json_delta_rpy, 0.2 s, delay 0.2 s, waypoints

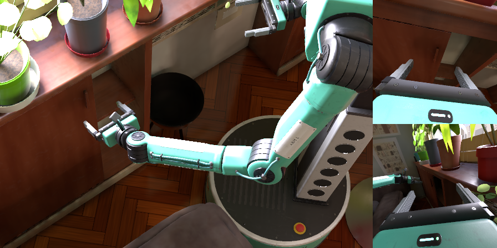R 276 -175 1012, 94 34 -7, 34 -94 0, 110. L 662 157 862, 64 -64 -42, -71 -71 0, 110. Camera 400 1067 2548, 0 -48 -88, -99 -13 7

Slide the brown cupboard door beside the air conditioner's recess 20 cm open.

{"right": {"position": {"x": 0.3, "y": -0.3, "z": -0.2}}, "left": {"position": {"x": -2.5, "y": 2.7, "z": 1.7}, "rotation": {"roll": 0.0, "pitch": -0.2, "yaw": -0.1}}}
